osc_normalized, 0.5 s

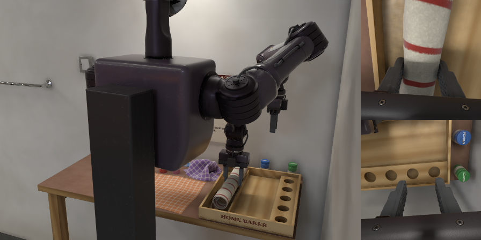R 584 -171 262, 0 0 -100, 98 18 0, 40. L 457 -65 59, -1 0 -100, 17 -98 0, 46. Base. Camera -709 -536 672, 82 50 -28, 52 -85 0

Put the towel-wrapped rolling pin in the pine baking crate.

[0.000, 0.000, 0.000, 0.000, 0.000, 0.000, 0.27, -0.014, 0.064, -0.047, 0.000, 0.000, 0.000, 0.30, 0.000, 0.000, 0.000]
